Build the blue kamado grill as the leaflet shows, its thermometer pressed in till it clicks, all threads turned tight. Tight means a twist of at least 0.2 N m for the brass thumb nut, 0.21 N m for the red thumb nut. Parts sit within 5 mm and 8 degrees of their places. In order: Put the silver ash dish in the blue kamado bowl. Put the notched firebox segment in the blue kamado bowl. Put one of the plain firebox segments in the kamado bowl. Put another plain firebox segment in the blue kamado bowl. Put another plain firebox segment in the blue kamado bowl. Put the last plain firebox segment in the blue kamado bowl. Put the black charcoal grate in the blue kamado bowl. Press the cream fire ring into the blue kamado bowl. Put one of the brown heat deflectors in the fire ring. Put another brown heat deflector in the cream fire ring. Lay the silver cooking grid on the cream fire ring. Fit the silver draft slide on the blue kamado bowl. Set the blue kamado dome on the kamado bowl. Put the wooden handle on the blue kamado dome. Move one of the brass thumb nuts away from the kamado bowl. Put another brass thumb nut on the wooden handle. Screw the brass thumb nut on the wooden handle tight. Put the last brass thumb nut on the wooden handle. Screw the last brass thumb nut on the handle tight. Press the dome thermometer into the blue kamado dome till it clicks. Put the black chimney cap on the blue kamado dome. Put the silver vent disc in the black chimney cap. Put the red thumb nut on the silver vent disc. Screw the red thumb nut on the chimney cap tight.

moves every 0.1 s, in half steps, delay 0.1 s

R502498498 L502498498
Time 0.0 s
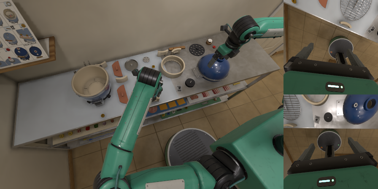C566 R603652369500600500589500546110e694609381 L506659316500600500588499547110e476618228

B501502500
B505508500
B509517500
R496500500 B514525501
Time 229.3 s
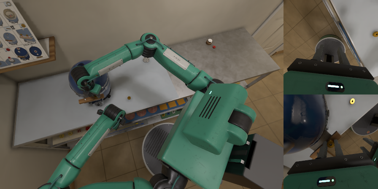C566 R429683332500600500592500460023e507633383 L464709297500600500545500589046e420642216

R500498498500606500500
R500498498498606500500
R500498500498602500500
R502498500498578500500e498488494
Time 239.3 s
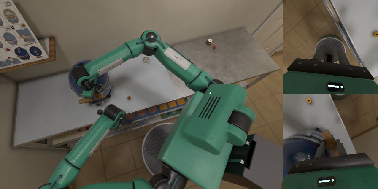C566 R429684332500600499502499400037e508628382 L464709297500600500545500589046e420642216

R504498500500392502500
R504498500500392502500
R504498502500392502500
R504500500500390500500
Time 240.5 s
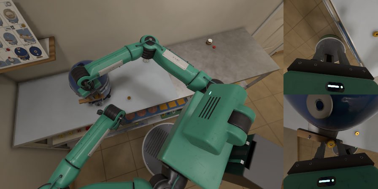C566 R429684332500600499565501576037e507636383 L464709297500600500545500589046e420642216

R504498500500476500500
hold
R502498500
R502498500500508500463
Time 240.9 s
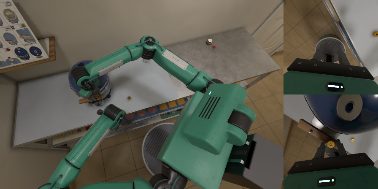C566 R429684332500600499549500587037e507637383 L464709297500600500545500589046e420642216

R502498500500546500500
R502498500500586500500
R502498500500606500500
R502498500500610500500
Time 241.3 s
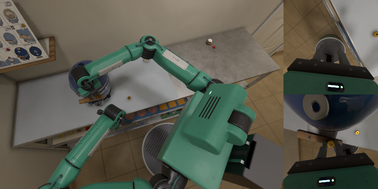C566 R429684332500600500581500559024e507636383 L464709297500600500545500589046e420642216

R502498500500610500500
R502498500500610500500e500486496
R502498500498610500500
R502498500498610500500
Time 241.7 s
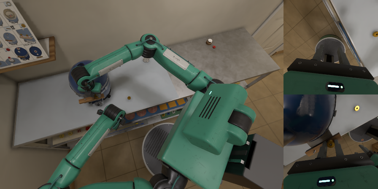C566 R429684332500600500598500482024e507634383 L464709297500600500545500589046e420642216

R502498500498610498500
R500498500500610498500
R500498500500610500500
R500498500500610500500
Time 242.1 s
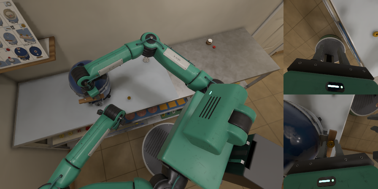C566 R429684332500600500554500416024e508632383 L464709297500600500545500589046e420642216

R500498500500610500500e502482494
R500498500498606500500
R500498500498580500500
R500498502500552500500
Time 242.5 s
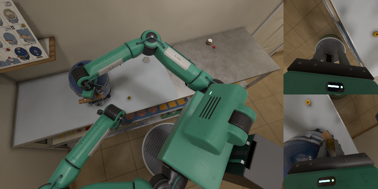C566 R429684332500600500480500402024e508628382 L464709297500600500545500589046e420642216

R500498502500540500500
R500498502500538500500
R500498502500536500500
R500498502500540500500
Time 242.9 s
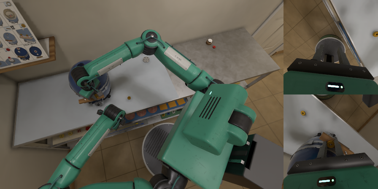C566 R429684332500600500451500413024e508627381 L464709297500600500545500589046e420642216

R500498502500566500500
R500498502500594500500
R502498502500608500500
R502498502500610500500
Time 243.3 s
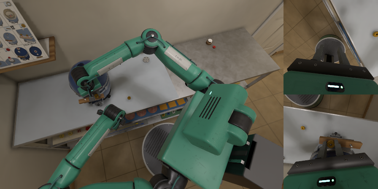C566 R429684332500600499413500451024e509625381 L464709297500600500545500589046e420642216

R502498502500610500500
R502498502500610500500
R502498502500610500500
R502496502500602500500e502476488
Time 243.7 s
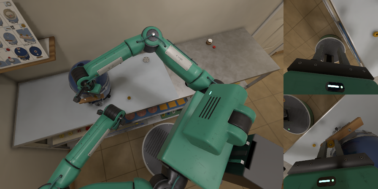C566 R429684332500600500405500530024e509621380 L464709297500600500545500589046e420642216

R502496502500564500500
R504496502500524500500
hold
hold
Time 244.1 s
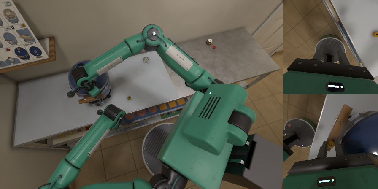C566 R429684332499600500423500564024e510617378 L464709297500600500545500589046e420642216

R504496502500456500512
R504498502500412500500
R504498502500394500500
R502500500500394500500
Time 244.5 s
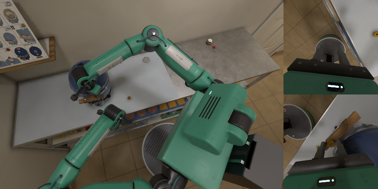C566 R429684332500600499404500528036e510619379 L464709297500600500545500589046e420642216

R502500500500394500500
R502498500500394502500
R504498502500394502500
R504498500502394502500
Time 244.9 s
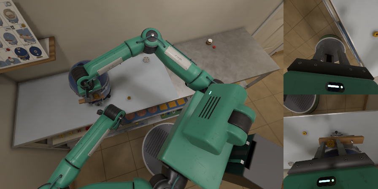C566 R429684332500600499413499451036e509624381 L464709297500600500545500589046e420642216

R504498500500394502500
R502498500500394500500
R502498500500394500500
R502500500500394502500
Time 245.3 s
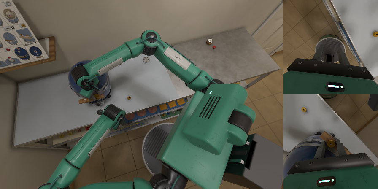C566 R429684332500600499473499404036e508628382 L464709297500600500545500589046e420642216

R504500500500394502500
R504498500502394502500e496508498
R504498500502394502500
R502498500500394500500
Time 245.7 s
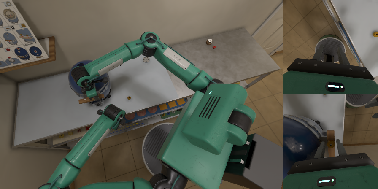C566 R429684332500600500549500413036e508631383 L464709297500600500545500589046e420642216

R502498500500394500500
R502498500500394500500
R504498500500394502500
R504498500500394502500
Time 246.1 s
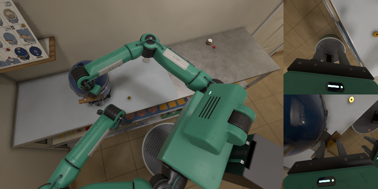C566 R429684332500600499596500473036e507633383 L464709297500600500545500589046e420642216

R504498502500394500500
R502498502500394500500
R502498500500394502500
R504498500500402502500
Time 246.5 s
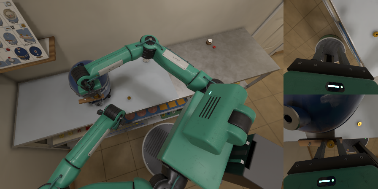C566 R429684332500600499587501549036e507636383 L464709297500600500545500589046e420642216

R504498500502438500500
hold
R502498500500496500500
R502498500
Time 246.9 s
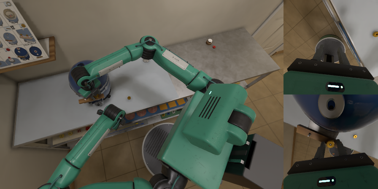C566 R429684332500600500563500578036e507637383 L464709297500600500545500589046e420642216

hold
R504498500500508500463
R504498500500544500500
R502498500500584500500e502488498
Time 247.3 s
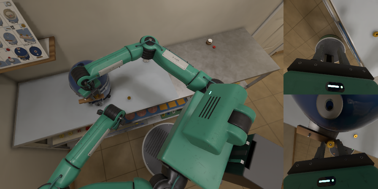C566 R429684332500600499567500574027e507637383 L464709297500600500545500589046e420642216

R502498502500604500500
R502498500500606500500
R502498500500606500500
R502498500500608498500
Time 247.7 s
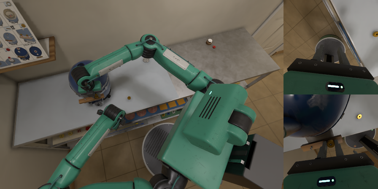C566 R429684332500600500598500518024e507635383 L464709297500600500545500589046e420642216

R502498500498608498500
R502498500498602500500
R502498500500576500500
R502498500500550500500
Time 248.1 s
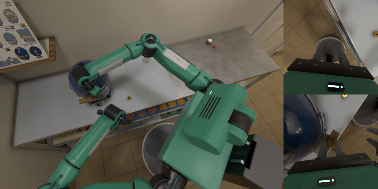C566 R429684332500600499583500444024e508633383 L464709297500600500545500589046e420642216

R502498500500538500500
R502498500500536500500
R502498500500536500500
R502498500500540500500
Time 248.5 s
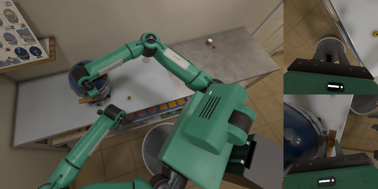C566 R429684332500600500557500418024e508632383 L464709297500600500545500589046e420642216

R502498500500564500500
R502498500498590498500
R502498500498604498500e502482494
R502498500498606500500
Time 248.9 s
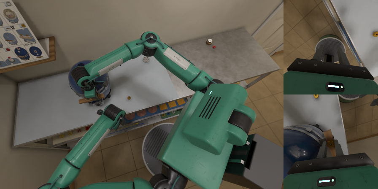C566 R429684332500600499507499400024e508630383 L464709297500600500545500589046e420642216

R502498500500606500500
R502498502500602500500
R502498500500578500500
R504498500500484500500
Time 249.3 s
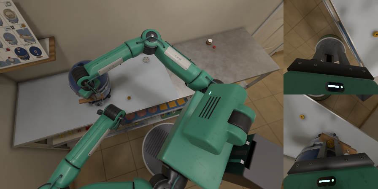C566 R429684332500600499438499422023e509626382 L464709297500600500545500589046e420642216

hold
hold
hold
hold
R504498500500510500500
